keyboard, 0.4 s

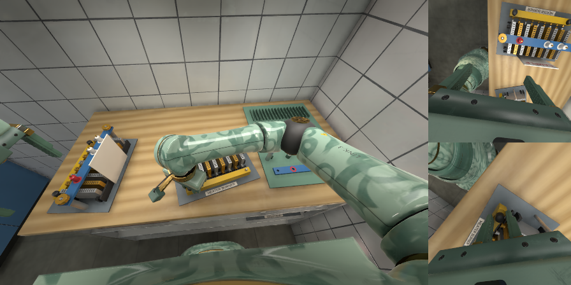R -80 465 170, 0 100 1, -90 0 44, 27. L -363 267 115, 0 100 1, 8 -1 100, 110. Base. Camera 516, 0 79 61, 100 0 0

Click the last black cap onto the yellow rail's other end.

R> a1 r7 s1 x1
